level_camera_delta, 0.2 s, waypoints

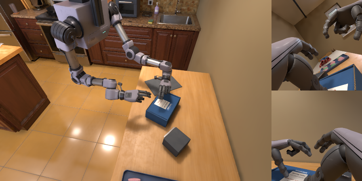R 62 675 620, 82 54 20, 57 -69 -45, 70, tips 15 4 124, 24 89 125, 5 89 125, -11 40 66, -27 38 59. L 173 715 646, -19 66 -73, 17 75 64, 94, tips 15 9 124, 25 -100 125, 5 -100 125, -11 -40 66, -27 -38 59. Base. Camera 858, 0 71 71, 100 0 0

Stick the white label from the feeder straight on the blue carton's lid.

R501500501500500500501t500500500i500500500m500500500r500500500l500501499 L513477532499500500499t500498500i500500500m500500500r500500499l500500499 B500500500
